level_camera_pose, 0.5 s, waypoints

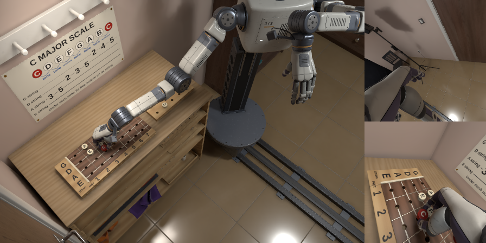R -348 1330 641, -2 98 -21, -100 0 8, 12, tips 15 29 124, 15 67 125, 6 45 63, -10 43 56, -22 42 51. L 382 878 654, 0 100 0, -13 0 99, 96, tips 15 12 123, 21 -106 124, 4 -106 125, -13 -107 122, -28 -104 102. Base. Camera 1400, 1 86 51, 100 -1 0
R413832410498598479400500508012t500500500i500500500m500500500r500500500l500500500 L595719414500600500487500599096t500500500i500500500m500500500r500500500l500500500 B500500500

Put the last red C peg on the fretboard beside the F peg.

R413833410498598479401500511000t502512497i502487496m500499500r500499500l501500500
